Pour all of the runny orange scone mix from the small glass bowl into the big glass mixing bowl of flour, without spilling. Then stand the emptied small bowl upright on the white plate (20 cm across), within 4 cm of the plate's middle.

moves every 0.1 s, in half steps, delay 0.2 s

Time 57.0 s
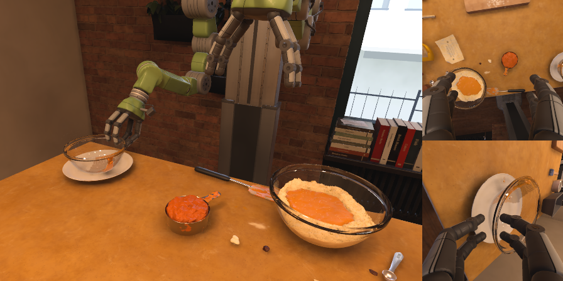C523 R425587453468578446461437433029t519477647i518522647m482522646r482478646e483558552 L515519371493599490416499554126t518574647i518426647m482426647r482574647e547483446

R508444515522502487500t500494500i500507500m500507500r500493500
R505450512526500485500t500499500i500502500m500502500r500498500
R505456510523500486500t500494500i500507500m500506500r500493500
R506464508518500489500t500498500i500502500m500501500r500498500
R505474507512500492500t500493500i500506500m500507500r500494500
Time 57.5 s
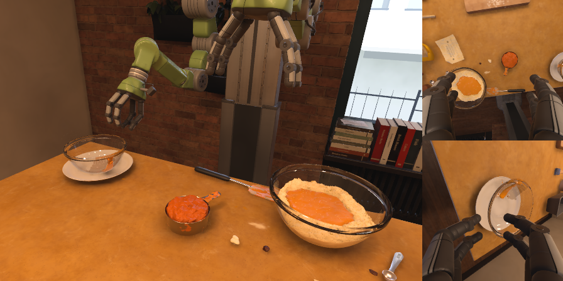C523 R427575457475587458456451425040t519472647i518528647m482528647r482472647e478553544 L515519372493599490416499554126t518574647i518426647m482426647r482574647e547483446

R503482505510500495500i500505500m500506500r500494500
R502490504t500495500i500505500r500495500
R502496501501500498500t500498500
hold
hold
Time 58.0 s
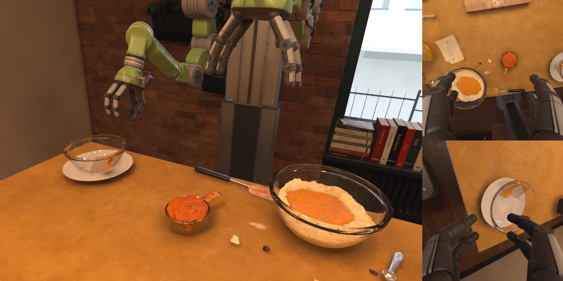C523 R428569459481593468453462420055t519464647i518535647m482535647r482465647e475548537 L515519372493599490416499554126t518574647i518426647m482426647r482574647e547483446

hold
hold
hold
R500500503
hold
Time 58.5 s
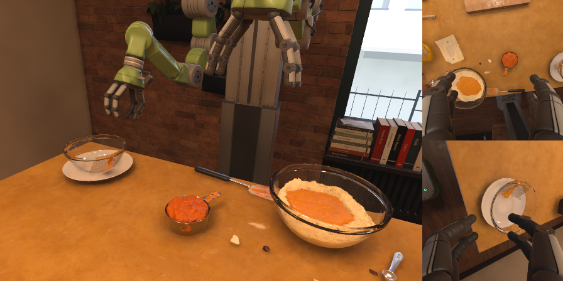C523 R428569458481593468453463420056t519464647i518536647m482536647r482464647e474548537 L515519371493599490416499554126t518574647i518426647m482426647r482574647e547483446

R500500503
hold
hold
hold
hold
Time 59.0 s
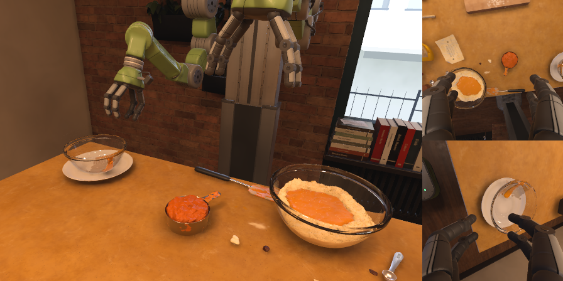C523 R428569458481593468453463420056t519464647i518536647m482536647r482464647e474548537 L515519371493599490416499554126t518574647i518426647m482426647r482574647e547483446

hold
hold
hold
hold
hold
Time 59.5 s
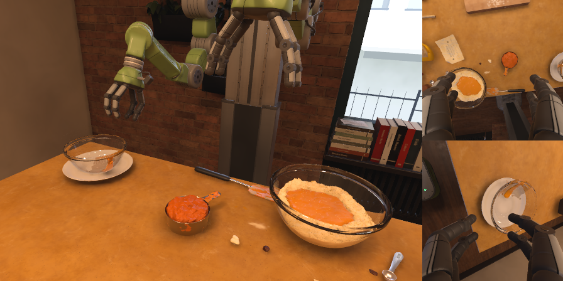C523 R428569459481593468453463420056t519464647i518536647m482536647r482464647e474548537 L515519371493599490416499554126t518574647i518426647m482426647r482574647e547483446

hold
hold
hold
hold
hold
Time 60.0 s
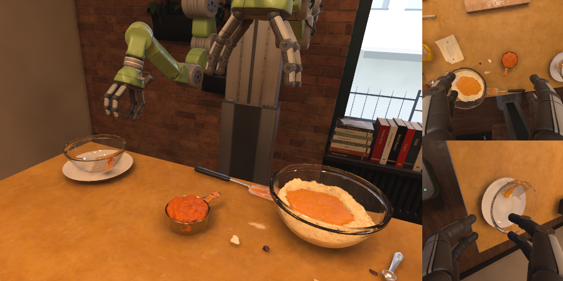C523 R428569459481593468453463420056t519464647i518536647m482536647r482464647e474548537 L515519371493599490416499554126t518574647i518426647m482426647r482574647e547483446

hold
hold
hold
hold
hold
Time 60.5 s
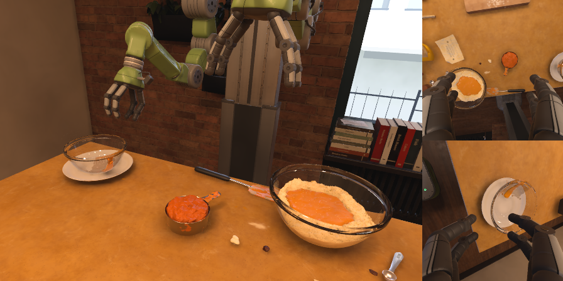C523 R428569459481593468453463420056t519464647i518536647m482536647r482464647e474548537 L515519371493599490416499554126t518574647i518426647m482426647r482574647e547483446

done
